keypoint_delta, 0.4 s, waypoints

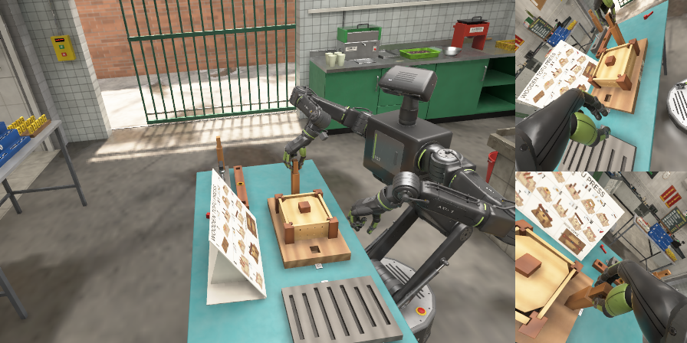R 117 700 1255, -1 100 2, -99 -1 -16, 15, tips 15 32 124, 24 62 125, 6 62 125, -10 42 56, -22 41 51. L 294 707 851, 1 100 0, 79 -1 -62, 19, tips 15 -30 125, 24 -64 126, 6 -64 125, -10 -41 66, -22 -39 59. Base. Camera 903, -3 49 87, 100 6 0

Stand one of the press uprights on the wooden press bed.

R500503500507499501493499498t500495500i500505500m500505500r500499501l501499501 L500500501504500495497500501t500501500i500500500m500499500r500500500l500500500 B500500500
